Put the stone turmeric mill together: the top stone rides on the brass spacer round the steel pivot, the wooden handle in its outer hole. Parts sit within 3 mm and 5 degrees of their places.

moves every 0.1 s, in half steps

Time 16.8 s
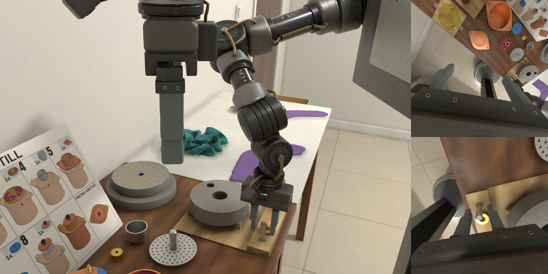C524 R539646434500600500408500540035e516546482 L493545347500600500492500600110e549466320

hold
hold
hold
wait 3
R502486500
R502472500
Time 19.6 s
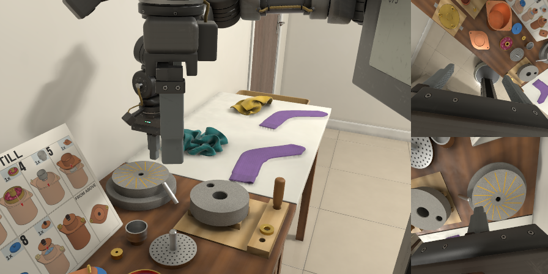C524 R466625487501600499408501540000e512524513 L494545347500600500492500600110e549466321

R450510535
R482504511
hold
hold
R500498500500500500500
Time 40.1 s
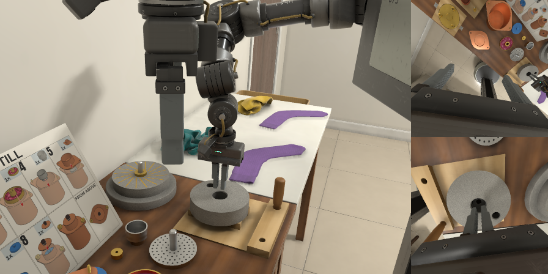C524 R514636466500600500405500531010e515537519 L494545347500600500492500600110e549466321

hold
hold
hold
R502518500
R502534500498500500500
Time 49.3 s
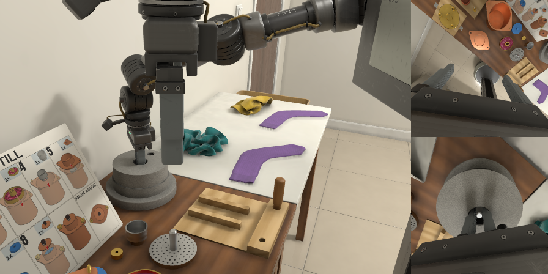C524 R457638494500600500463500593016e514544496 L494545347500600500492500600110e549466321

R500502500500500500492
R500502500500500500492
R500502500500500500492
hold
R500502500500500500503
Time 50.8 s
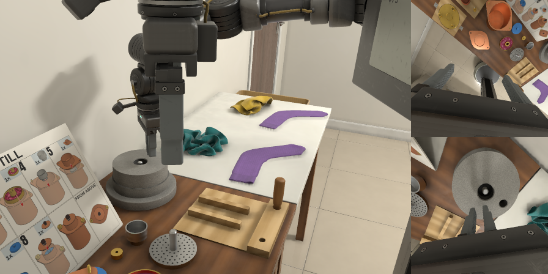C524 R468625491500600500463500593016e514532518 L493545347500600500492500600110e549466321

R609486472
R611488472e519488560
R612494470500500498500e514484541
R612496468e510486528
R614500469e506484517
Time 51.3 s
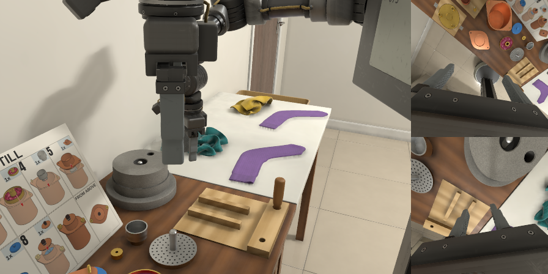C524 R495622484499600500463500593048e519529533 L494545347500600500492500600110e549466321

R614500471e503490509
R615500473
R616502471e494500487
R614502471e488496474
R612502470e484500461
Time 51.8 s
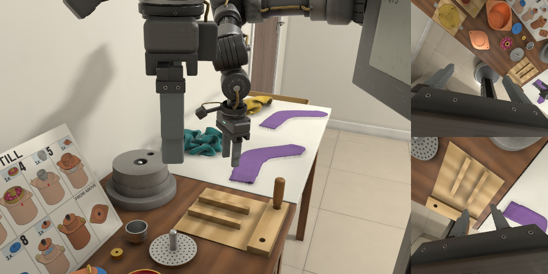C524 R524622477500600500463500593048e519527532 L494545347500600500492500600110e549466321

R612504470
R612506470e476510430
R605506473e475506413
R597508476e478514406
R576510481
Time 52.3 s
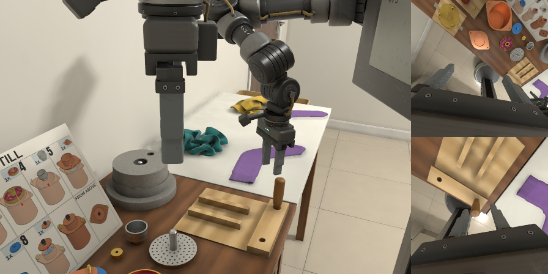C524 R550624470500600500463500593048e513530514 L494545347500600500492500600110e549466321

R548510487
R523506493
hold
hold
hold
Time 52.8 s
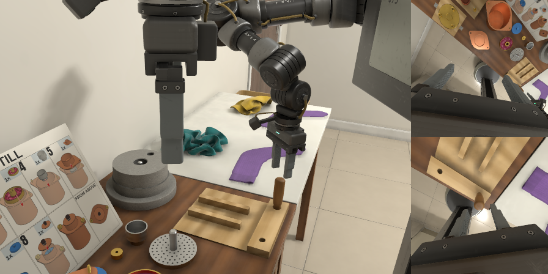C524 R555625469500600500463500593048e512533506 L493545347500600500492500600110e549466321

R500502500
R500518500
R500536500
R500548502500500502500
R500550502
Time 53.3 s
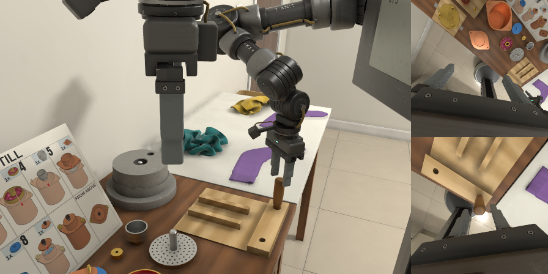C524 R554632469500600500463500593048e514539508 L493545347500600500492500600110e549466321

R500546502
R500536500500500500500
R500522500
hold
R500500500
R500498500500500500460
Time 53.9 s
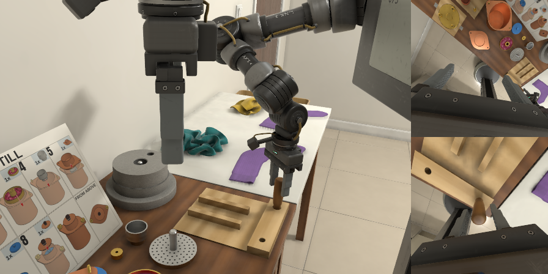C524 R554638469500600500463500593048e516547511 L493545347500600500492500600110e549466321

R500500500500500500460
R500500500500500500460
R500500500500500500460
hold
hold
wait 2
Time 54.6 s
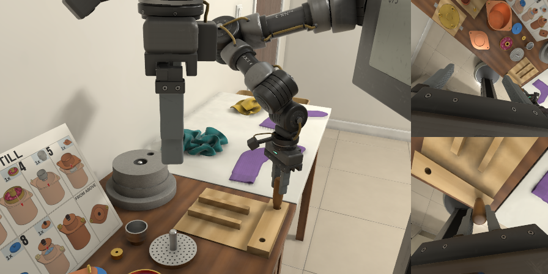C524 R554638469500600500463500593026e516547511 L493545347500600500492500600110e549466321

R500486500
R502474500
R502462498
R498460502
R478452509
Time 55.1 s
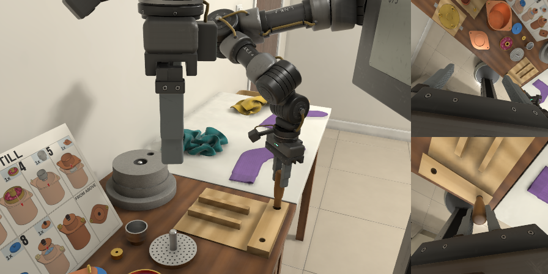C524 R554632469500600500463500593026e514541509 L493545347500600500492500600110e549466321

R457450520
R429454530e505428574
R411460537
R401464542
R400470544
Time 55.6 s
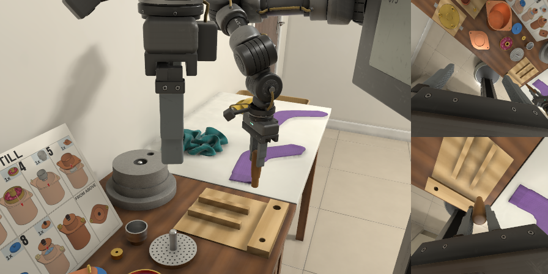C524 R536621476500600500463500593026e516525527 L493545347500600500492500600110e549466321

R399474541
R397476541
R399480541
R396480543e513470524
R398482543
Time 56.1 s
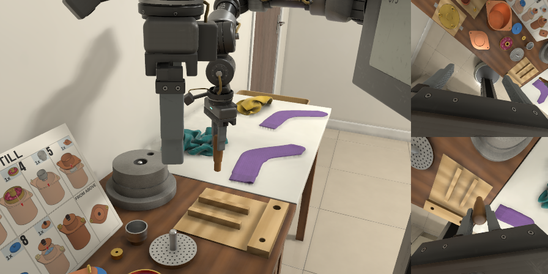C524 R510615487500600500463500593026e522517539 L494545347500600500492500600110e549466321

R396482543
R396484543
R396486543
R396488543
R398490543
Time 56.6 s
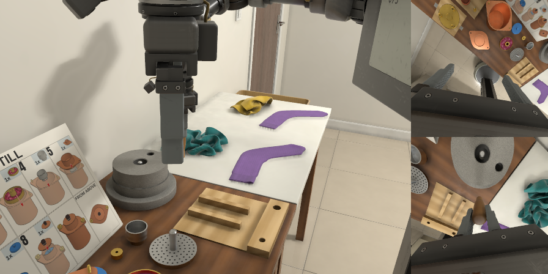C524 R484611498501600500463501593026e521514538 L494545347500600500492500600110e549466321

R401490542
R407494539
R429500530
R451504519
R476504511
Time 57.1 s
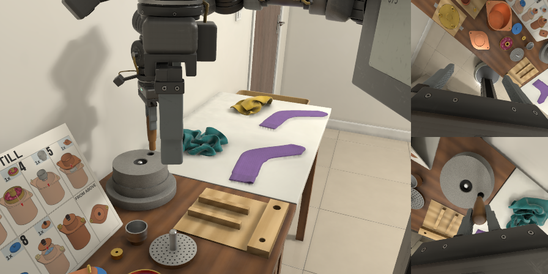C524 R463610507500600500463501593026e516516527 L493545347500600500492500600110e549466321

hold
hold
hold
R500500500
hold
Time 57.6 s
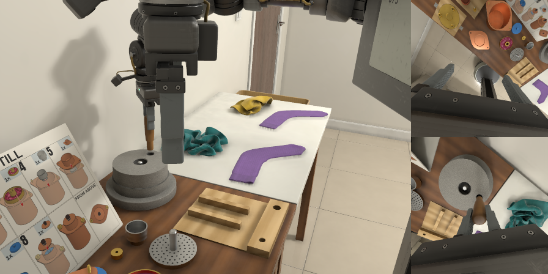C524 R462610507500600500463500593026e516516526 L494545347500600500492500600110e549466321

hold
R500508498
R500518498
R500524500
R500522500
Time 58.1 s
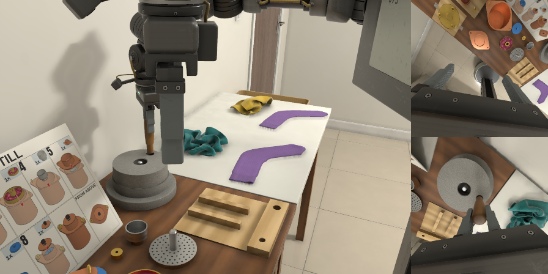C524 R462614507500600500463500593026e515518525 L494545347500600500492500600110e549466321

R500524500
R500526500
R500530500
R500528498
R500520500
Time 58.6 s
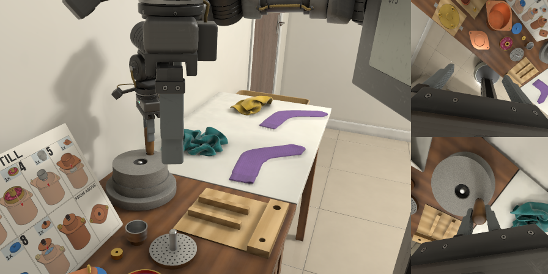C524 R462620507500600500463500593026e515523523 L493545347500600500492500600110e549466321

R500506500
hold
hold
hold
R500502500500500500516
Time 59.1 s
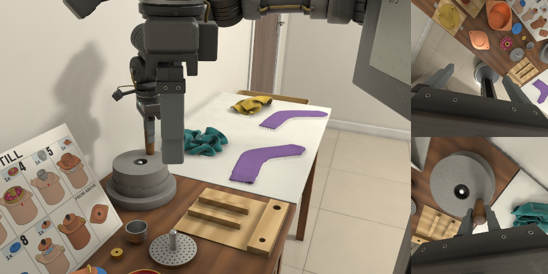C524 R462621507500600500463500593026e515524523 L494545347500600500492500600110e549466321

hold
hold
hold
hold
hold
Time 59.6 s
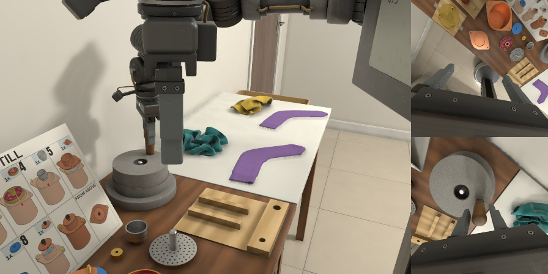C524 R462622507500600500463500593042e515524523 L493545347500600500492500600110e549466321

R500490500
R500472500
R500452500
R500438500
R515430494500500500538e509444522
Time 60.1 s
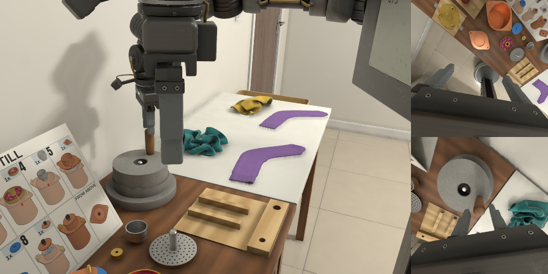C524 R462611507500600500463500593042e516518525 L493545347500600500492500600110e549466321

R539426484
R554436478
R557454474
R541476480
R520492491
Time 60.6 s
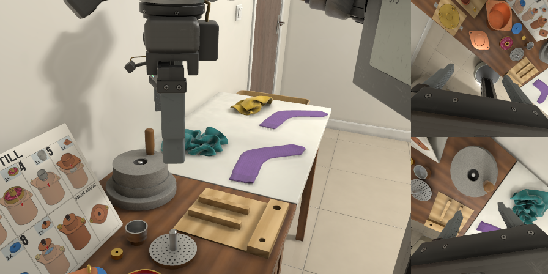C524 R473599502499600500463499593080e520507534 L494545347500600500492500600110e549466321

hold
hold
hold
hold
hold
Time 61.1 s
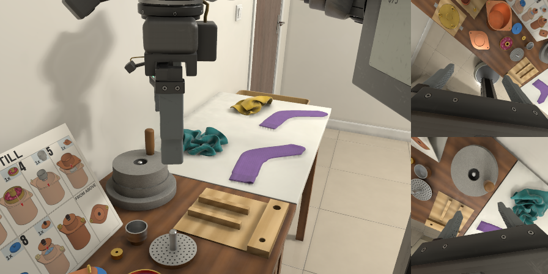C524 R473599502500600500463500593080e520507534 L493545347500600500492500600110e549466321

hold
hold
hold
hold
hold
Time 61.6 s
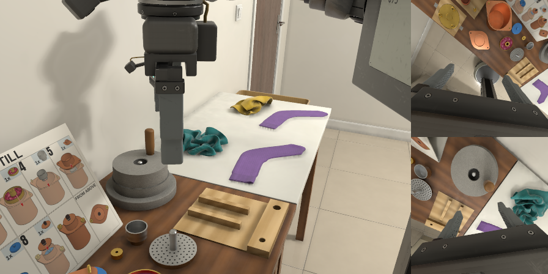C524 R473599502500600500463500593080e520507534 L493545347500600500492500600110e549466321

hold
hold
hold
hold
hold
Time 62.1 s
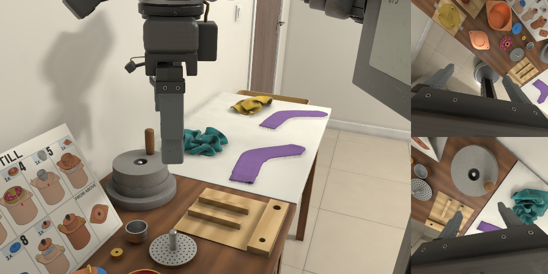C524 R473599502500600500463500593080e520507534 L494545347500600500492500600110e549466321

done
